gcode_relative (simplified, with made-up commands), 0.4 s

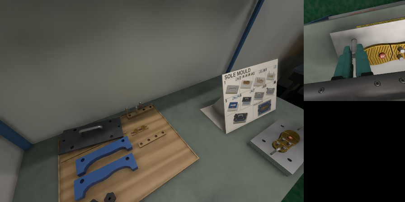R 338 -598 95, 0 0 -100, 11 99 0, 12. Base. Head -35 42. Camera 511 147 540, 61 -42 -67, -57 -82 0

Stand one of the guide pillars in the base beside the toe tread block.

G91 G1 X0.2 Y-0.4 Z-17.9 A0.0 B0.0 C0.0 S0.0
